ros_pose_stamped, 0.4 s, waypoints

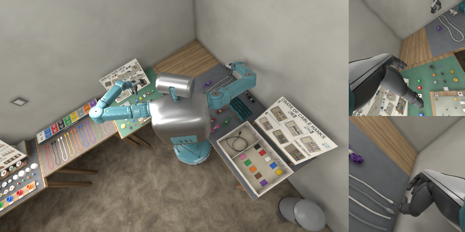R 536 -464 89, 3 -8 -100, 93 37 0, 12, tips 18 28 106, 17 66 108, 6 43 74. L 348 345 308, 0 0 -100, -83 56 0, 96, tips 15 12 123, 21 -106 124, 4 -106 125. Base. Camera -437 -107 1450, 39 14 -91, -6 -98 -17
right_pose: {position: {x: 0.5364, y: -0.4637, z: 0.0892}, orientation: {x: 0.560, y: 0.827, z: -0.024, w: 0.037}}
right_gripper: {position: 0.0119}
right_thumb: {thumb_x: 0.0178, thumb_y: 0.0277, thumb_z: 0.1063}
right_index: {index_x: 0.0173, index_y: 0.0661, index_z: 0.1080}
right_middle: {middle_x: 0.0062, middle_y: 0.0432, middle_z: 0.0736}
left_pose: {position: {x: 0.3482, y: 0.3455, z: 0.3078}, orientation: {x: -0.469, y: 0.883, z: -0.001, w: 0.002}}
left_gripper: {position: 0.0960}
left_thumb: {thumb_x: 0.0152, thumb_y: 0.0120, thumb_z: 0.1231}
left_index: {index_x: 0.0212, index_y: -0.1057, index_z: 0.1242}
left_middle: {middle_x: 0.0041, middle_y: -0.1062, middle_z: 0.1253}
base: {forward: 0.0000, left: 0.0000, turn_left: 0.000}

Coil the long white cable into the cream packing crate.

right_pose: {position: {x: 0.5420, y: -0.4752, z: 0.0717}, orientation: {x: 0.557, y: 0.829, z: -0.026, w: 0.039}}
right_gripper: {position: 0.0121}
right_thumb: {thumb_x: 0.0177, thumb_y: 0.0278, thumb_z: 0.1062}
right_index: {index_x: 0.0171, index_y: 0.0660, index_z: 0.1080}
right_middle: {middle_x: 0.0062, middle_y: 0.0440, middle_z: 0.0732}
left_pose: {position: {x: 0.3483, y: 0.3454, z: 0.3077}, orientation: {x: -0.469, y: 0.883, z: -0.001, w: 0.001}}
base: {forward: 0.0000, left: 0.0001, turn_left: 0.000}
